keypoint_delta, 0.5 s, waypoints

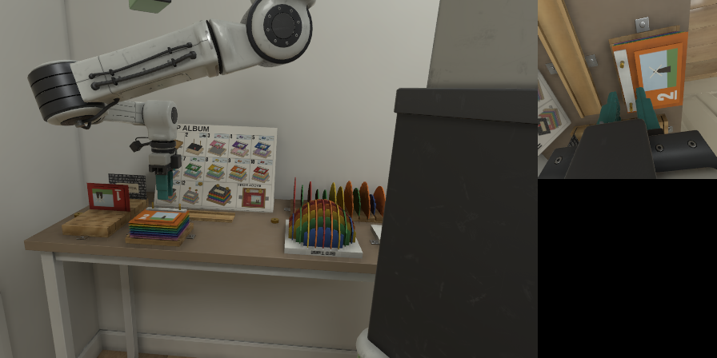R -288 289 906, 0 100 0, -6 0 -100, 26. Base. Camera 372, 1 25 97, 100 -4 0

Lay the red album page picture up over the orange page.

R341444549501501484502499504 B500500500
